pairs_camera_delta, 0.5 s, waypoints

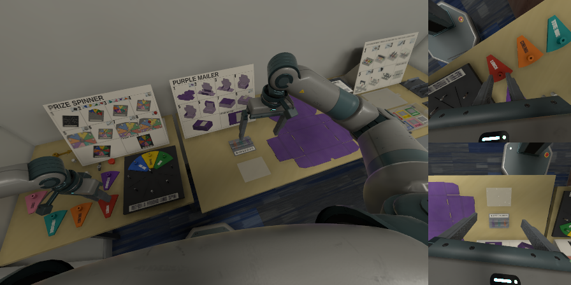R 171 -33 621, 0 56 83, -99 14 -9, 128. L -452 225 654, 0 55 83, -100 -5 4, 36. Base. Camera 1518, 0 -55 -83

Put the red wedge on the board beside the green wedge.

R: position x=+0 y=+0 z=+0 | L: position x=-1 y=+16 z=+26 grip=-11 | base forward=+0 left=+0 turn_left=+0.0
